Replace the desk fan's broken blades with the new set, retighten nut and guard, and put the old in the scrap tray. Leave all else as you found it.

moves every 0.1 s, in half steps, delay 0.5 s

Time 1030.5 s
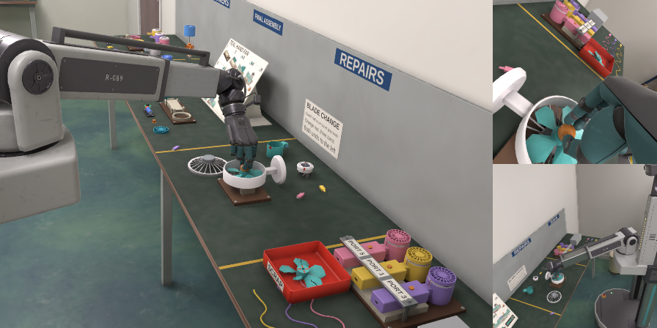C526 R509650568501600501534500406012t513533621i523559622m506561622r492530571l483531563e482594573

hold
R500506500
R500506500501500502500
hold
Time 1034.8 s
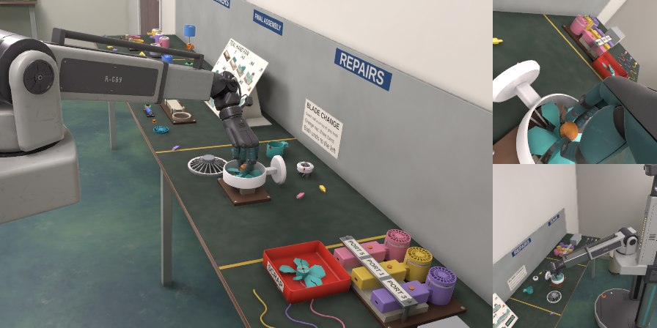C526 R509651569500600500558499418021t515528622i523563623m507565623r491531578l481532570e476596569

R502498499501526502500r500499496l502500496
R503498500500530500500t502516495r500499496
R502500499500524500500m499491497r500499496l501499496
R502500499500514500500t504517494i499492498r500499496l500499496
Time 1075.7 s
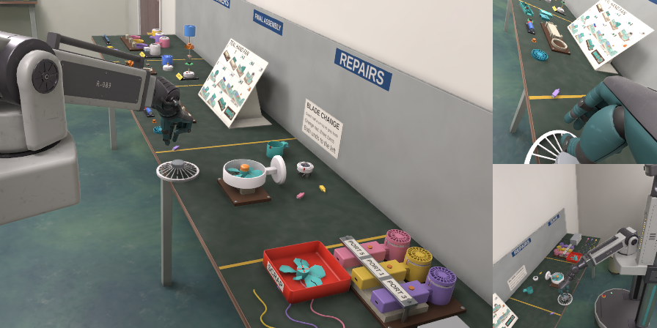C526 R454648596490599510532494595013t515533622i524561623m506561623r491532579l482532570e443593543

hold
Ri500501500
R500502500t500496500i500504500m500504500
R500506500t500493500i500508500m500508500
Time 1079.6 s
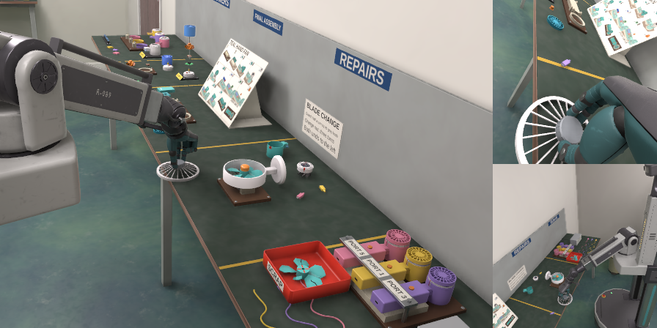C526 R459663592500600501523499597031t515524621i524570623m506571623r491531575l483531566e446604544

R541484499500460500500r500499496
R540484500500466500500r500500496l500500498
R535484501500472500500
R524490500498482501500
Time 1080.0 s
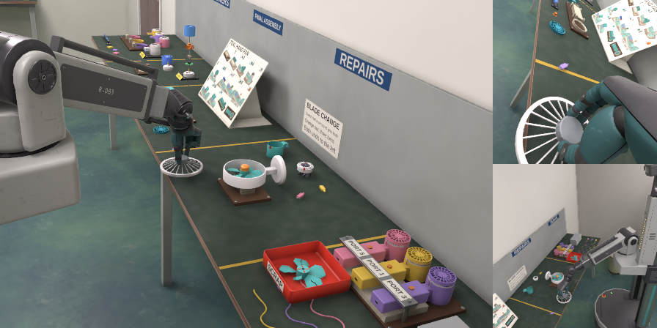C526 R462659592500600500512500599031t515524622i524570623m506570623r492529571l484530561e452600544

R511496498498492501500i498485496r500500497
hold
hold
R503498500
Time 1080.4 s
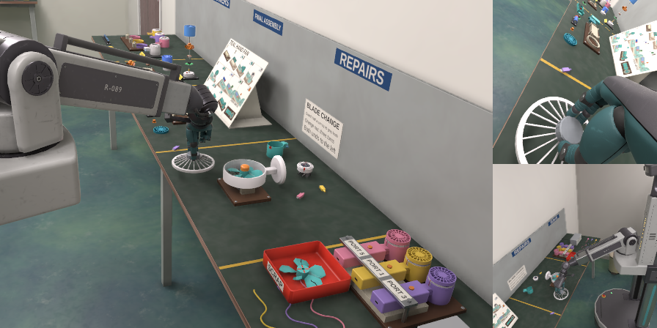C526 R471655592500600500485500599031t515524622i524569623m506570623r492528567l483531558e465597546

R510488497500494500500
R519474492500484500500
R526460488501474502500
R531448484501464502500
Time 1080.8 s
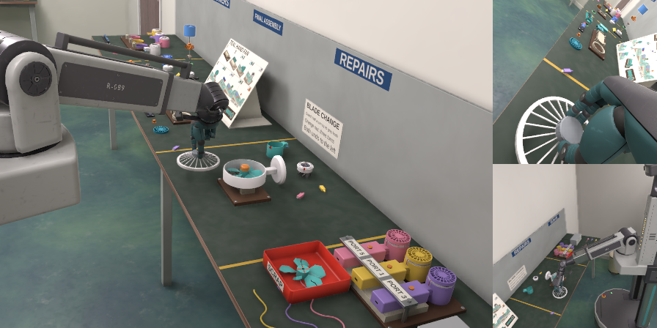C526 R474653592500600500476500597031t515524622i524569623m506570623r492528564l483531556e470596547

R537448482498458501500
R538450480498456501500
R543462476500458500500
R546474471500458500500
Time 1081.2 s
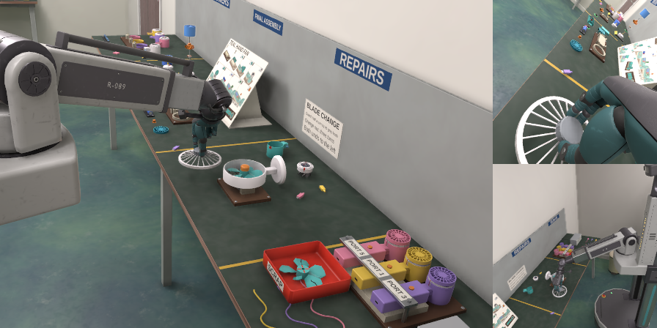C526 R476651591500600500471500596031t515524622i524569623m506570623r492528564l483531556e473594547

R549486468498456501500
R551496464498456501500
R552500463498456501500
R554500462497456500500
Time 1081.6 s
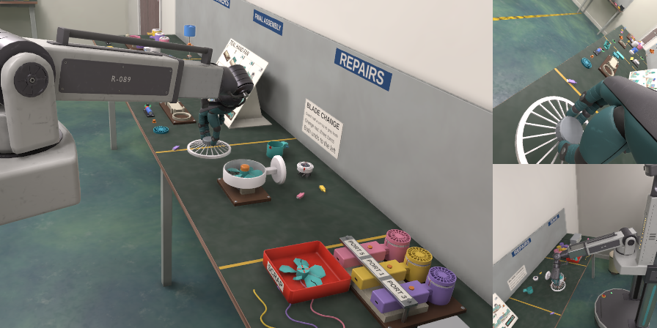C526 R483639588500600500444500583031t515524622i524569623m506570623r492528564l483531556e485585549

R556502460497456500500
R557506459498460501500
R548518467498470501500
R534528476499482498500
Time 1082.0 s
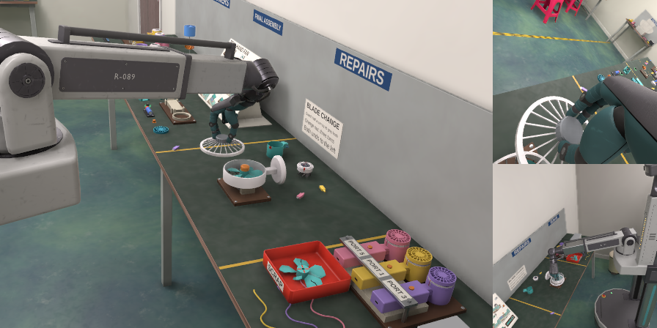C526 R493636581500600501420500560031t515524622i524569623m506570623r492528564l483531556e499583550

R518530487499492498500
R506524495
R502514499
hold
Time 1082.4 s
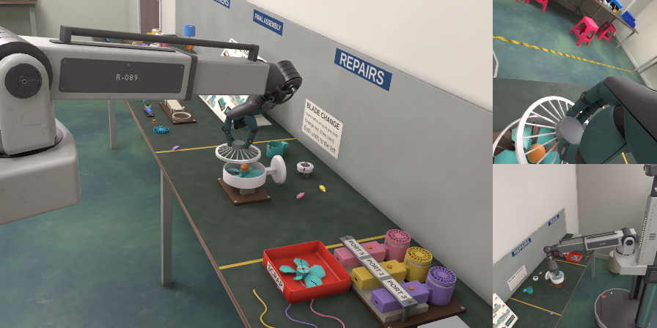C526 R504636572500600500405499532031t515524622i524569623m506570623r492528564l483531556e513583551

hold
hold
hold
hold
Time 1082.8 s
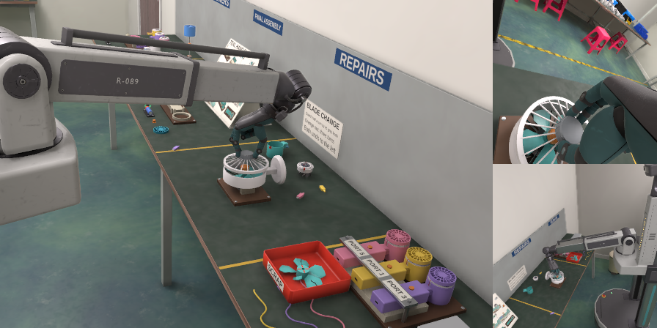C526 R509642569500600500403500524031t515524622i524569623m506570623r492528564l483531556e518588551

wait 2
R499502498
R497504497
R497506497
R499508498
R500508500
R502508499
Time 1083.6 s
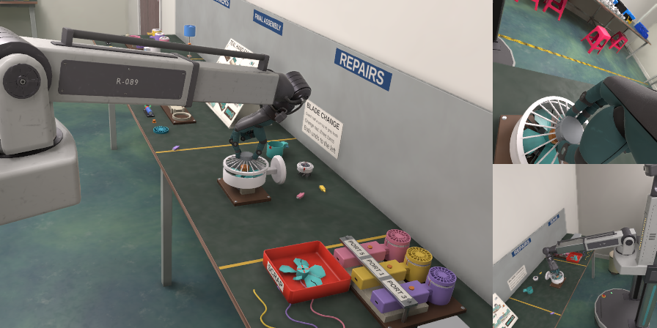C526 R509642569500600500403500524031t515524622i524569623m506570623r492528564l483531556e518589551

R502508499
R500508500
R500500500
hold
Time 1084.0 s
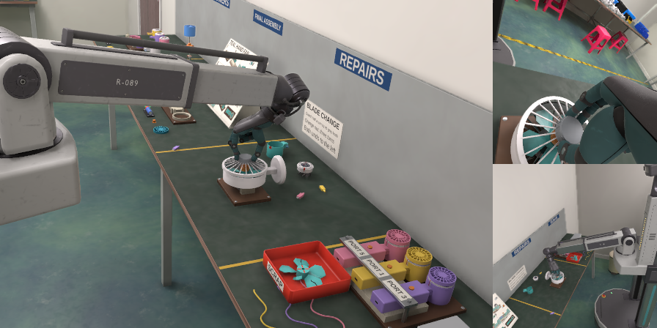C526 R508644569500600500403500524031t515524622i524569623m506570623r492528564l483531556e517590550

hold
hold
hold
hold
R500500500500520500500t503535486i498483496m500484494
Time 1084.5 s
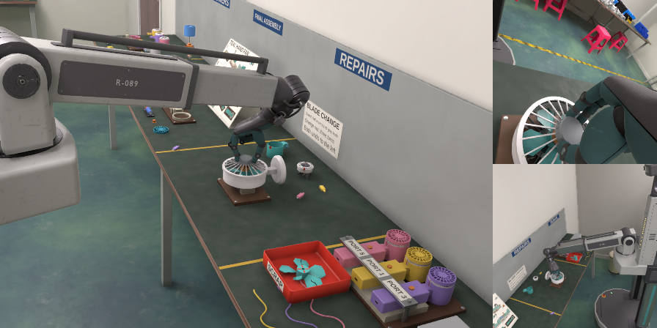C526 R508645568500600500403500524031t515523622i524569623m506569622r492528564l483531556e517591550

R500500500500546500500t504540481i497480494m500481492
R500500500500576500500t505541480
R501500502500598500500i497480494m500480492
R501500502502608499500
R501500502500610497500
R501500502500610497500
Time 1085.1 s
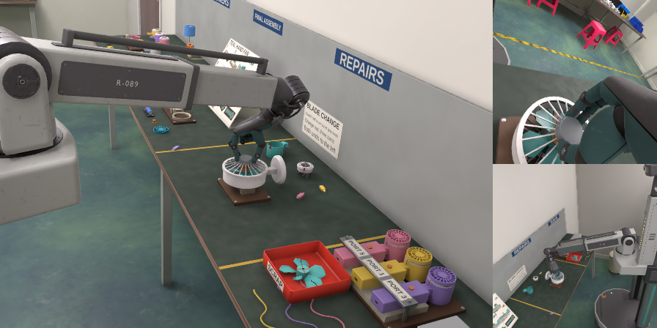C526 R508645568500600500406500534030t514523622i524568623m506569622r492528564l483531556e517590549

R501500502500608497500
R503500500500606497500
R503500500500604497500
R502500499500598497500t508541480m498479491
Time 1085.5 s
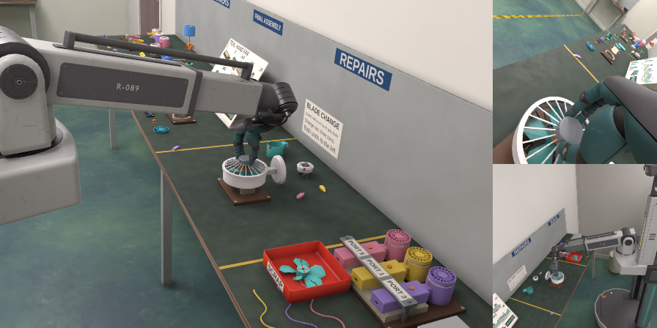C526 R508645569499600499453500588030t513524622i525568623m507570623r492528564l483531556e508590534

R500498500500590497500
R500498500499586498500
R501500502499588498500
R503498500499590498500
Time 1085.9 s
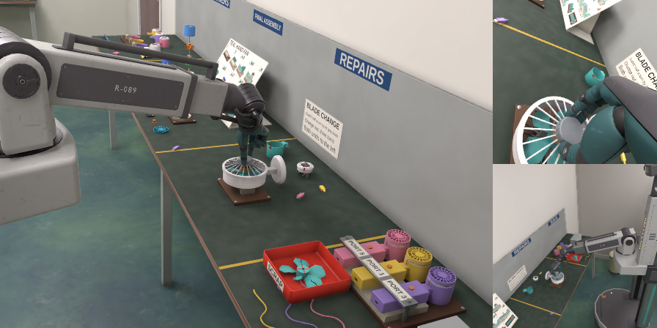C526 R508645569499600499531501595030t513524622i525568623m507570623r492528564l483531556e488589527

R503498500499584498500
R503498500499578498500t509540480i496479494
R502498499499570498500
R502498499497560500500
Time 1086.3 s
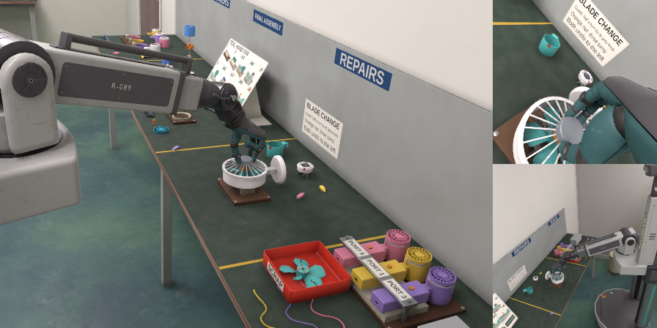C526 R508646569499600500584501554030t513524622i525568623m506570623r492528564l483531556e473589532

R502498499497548500500
R502498499498538501500
R502498499498528501500t512540480
R500498497498520501500
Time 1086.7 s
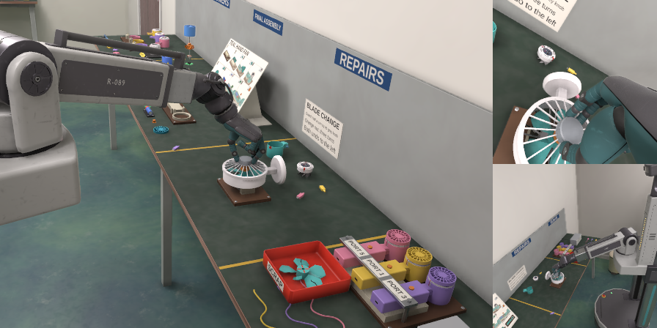C526 R509646569500600501600500495030t513524622i524568623m506570623r492528564l483531556e467590545

R500498497498512501500
hold
hold
R500494497t511532487i497484496m499483494
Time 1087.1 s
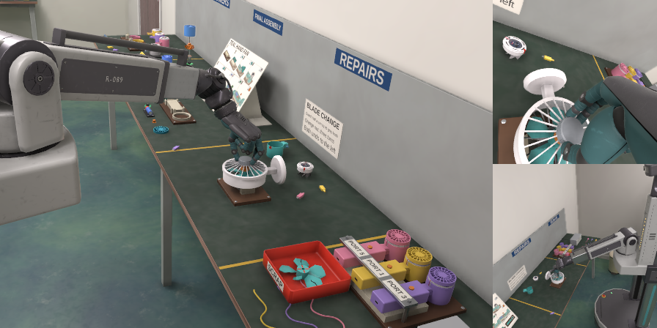C526 R509646569500600500593500463030t510525621i524568623m506571623r492528564l483531556e468590555

R500488497t504511497i499494499m500494498r500500499
R500482497t500499500i500501500m500501500r500500501
R502470496r499500500
R503458497t499499500r500500499
R503452500503502497500t500496500i500503500m500503500r500500503l500500503
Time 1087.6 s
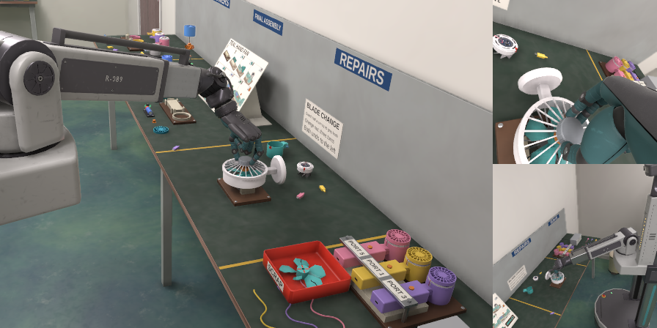C526 R509646569500600500590500457030t511525621i524568623m506571623r492528564l483531556e469590557

R502442499511504491500t502494500i500507500m500506500r500501506l500500508
R499432496520508483500t503492500i499510500m500509500l500500507
R498434494526510481500t503491501i499512500m500511500r499503507l500501509
R497438497527510479500t502490501i499512500m500511500r499502505
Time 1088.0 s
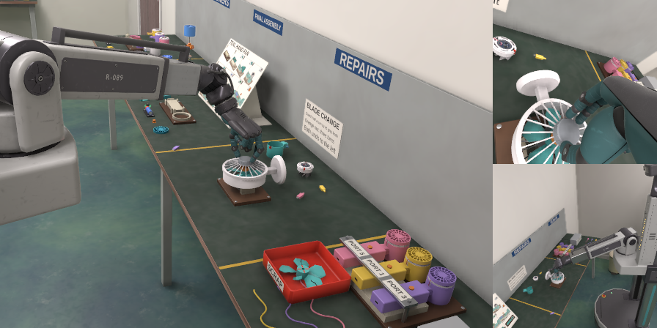C526 R508642569500600500590500457031t512525621i525569623m506572623r492528565l483531556e469587557

R497440497524510479500t501491500i500509500m500509500r500502506l500501505
R499440498524510479500i500504500m500505500r500501503l500501505
R500448497520508483500m500501500r500500502l500501502
R500460497514504488500m500499500l500501502
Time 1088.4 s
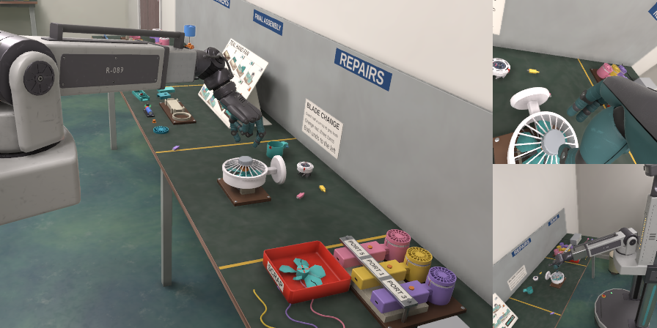C526 R508630569507599507589497454042t513519621i524576623m506577623r492529570l483530562e466578554

R502480499508502493500
R503494500
hold
Rl500500501
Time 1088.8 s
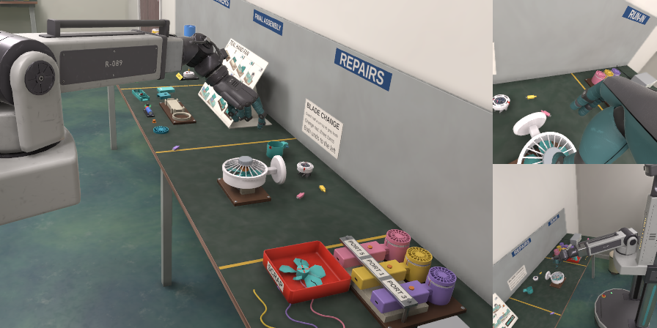C526 R508616569523594525584493446065t515508622i524588623m506589623r491531577l482531568e459570547

hold
hold
R503502497
hold
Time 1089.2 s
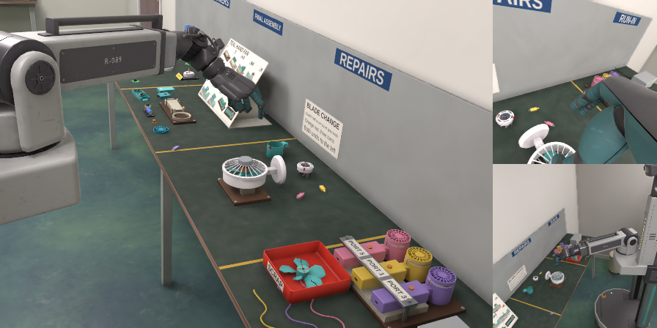C526 R508610569529591531582492444065t515507622i524587623m506588623r491531579l482532570e456567545

R504500499
hold
hold
hold
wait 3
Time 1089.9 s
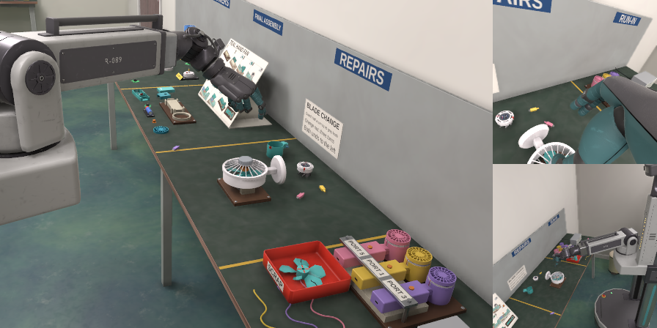C526 R508610568529591531582492444065t515507622i524587623m506588623r491531579l482532570e456568545

hold
hold
hold
hold
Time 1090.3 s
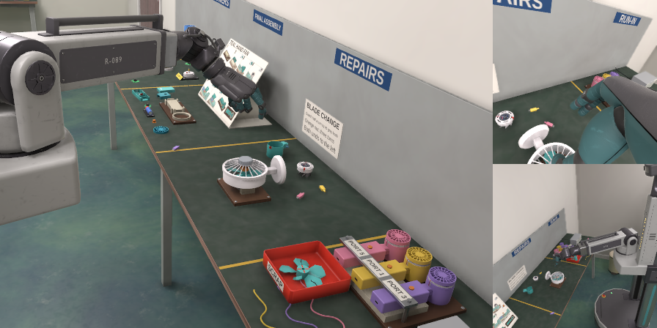C526 R508610568529591531582492444065t515507622i524587623m506588623r491531579l482532570e456568545

hold
hold
hold
hold
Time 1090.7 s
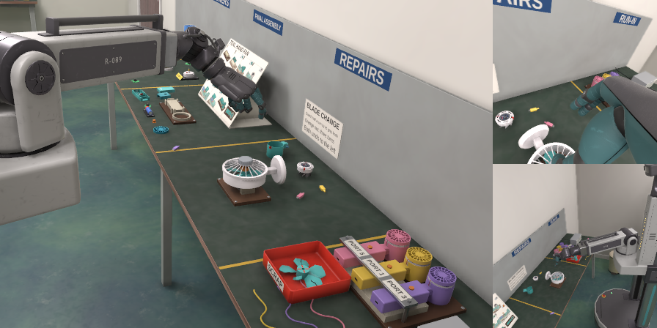C526 R508610568529591531582492444065t515507622i524587623m506588623r491531579l482532570e456568545

done
